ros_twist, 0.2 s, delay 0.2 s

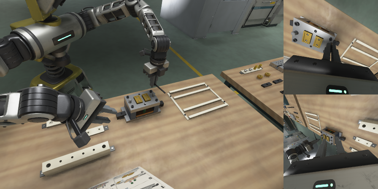R 499 -212 238, 30 64 -71, -30 -64 -71, 28. L 529 103 157, -1 1 -100, 46 89 0, 5. Base. Camera 696 -438 627, -27 66 -70, 89 45 8

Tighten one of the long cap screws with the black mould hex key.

right_twist: {linear: {x: 0.000, y: 0.000, z: 0.000}, angular: {x: 0.00, y: 0.00, z: 0.00}}
right_gripper: {position: 0.028}
left_twist: {linear: {x: -0.002, y: 0.001, z: -0.039}, angular: {x: 0.01, y: 0.02, z: 0.00}}
left_gripper: {position: 0.000}
cmd_vel: {linear: {x: 0.000, y: 0.000}, angular: {z: 0.00}}
